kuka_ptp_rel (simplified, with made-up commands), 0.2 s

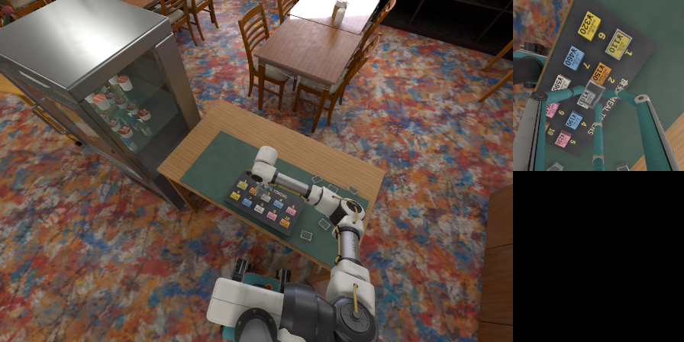R joints 63 12 -77 98 65 -98 98, 510 88 86, -3 2 -100, 96 -29 -3, 32, tips 0 -38 201, 14 6 200, -12 6 200. Torso joints 420. Base. Camera 50 11 1127, 47 11 -88, 23 -97 0

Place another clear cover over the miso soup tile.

PTP_REL {A1 0.30, A2 -2.77, A3 -0.63, A4 -3.81, A5 -0.32, A6 1.01, A7 -0.69}
GRIP(17.6)
